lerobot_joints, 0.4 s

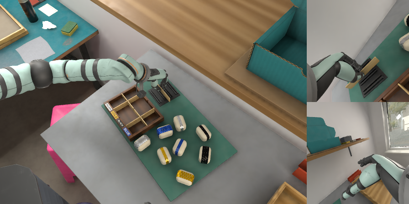R joints -47 111 74 140 -154 68 -48, 452 -254 400, 69 56 -45, 67 -73 12, 81, tips 13 -10 103, 18 89 104, 3 90 105. L joints 52 37 -34 78 48 -79 66, 651 225 53, 9 1 -100, -99 -11 -9, 0, tips 13 -32 104, 18 -43 105, 3 -43 105. Torso joints 250. Base. Camera 406 -331 863, 20 52 -83, 90 -43 -6
{"right_j1.pos": -46.7, "right_j2.pos": 111.2, "right_j3.pos": 74.0, "right_j4.pos": 140.2, "right_j5.pos": -154.4, "right_j6.pos": 68.4, "right_j7.pos": -48.0, "right_grip.pos": 100, "right_thumb_x.pos": 12.6, "right_thumb_y.pos": -10.3, "right_thumb_z.pos": 103.3, "right_index_x.pos": 17.8, "right_index_y.pos": 89.0, "right_index_z.pos": 104.3, "right_middle_x.pos": 3.4, "right_middle_y.pos": 89.6, "right_middle_z.pos": 105.3, "left_j1.pos": 51.6, "left_j2.pos": 36.5, "left_j3.pos": -34.1, "left_j4.pos": 78.4, "left_j5.pos": 48.0, "left_j6.pos": -79.4, "left_j7.pos": 66.4, "left_grip.pos": 0, "left_thumb_x.pos": 13.1, "left_thumb_y.pos": -32.5, "left_thumb_z.pos": 103.9, "left_index_x.pos": 18.4, "left_index_y.pos": -42.6, "left_index_z.pos": 105.1, "left_middle_x.pos": 2.9, "left_middle_y.pos": -43.1, "left_middle_z.pos": 105.1, "t1.pos": 250.1, "forward.pos": 0.0, "left.pos": 0.0, "turn_left.pos": 0.0}

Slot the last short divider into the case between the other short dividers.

{"right_j1.pos": -46.7, "right_j2.pos": 111.2, "right_j3.pos": 74.0, "right_j4.pos": 140.2, "right_j5.pos": -154.4, "right_j6.pos": 68.5, "right_j7.pos": -48.0, "right_grip.pos": 100, "right_thumb_x.pos": 12.6, "right_thumb_y.pos": -10.3, "right_thumb_z.pos": 103.3, "right_index_x.pos": 17.8, "right_index_y.pos": 89.0, "right_index_z.pos": 104.3, "right_middle_x.pos": 3.4, "right_middle_y.pos": 89.6, "right_middle_z.pos": 105.3, "left_j1.pos": 51.7, "left_j2.pos": 40.2, "left_j3.pos": -32.3, "left_j4.pos": 84.4, "left_j5.pos": 55.2, "left_j6.pos": -81.6, "left_j7.pos": 60.7, "left_grip.pos": 0, "left_thumb_x.pos": 13.9, "left_thumb_y.pos": -46.1, "left_thumb_z.pos": 98.7, "left_index_x.pos": 16.5, "left_index_y.pos": -34.3, "left_index_z.pos": 101.8, "left_middle_x.pos": 3.5, "left_middle_y.pos": -38.0, "left_middle_z.pos": 102.6, "t1.pos": 250.1, "forward.pos": 0.1, "left.pos": -0.1, "turn_left.pos": 0.0}
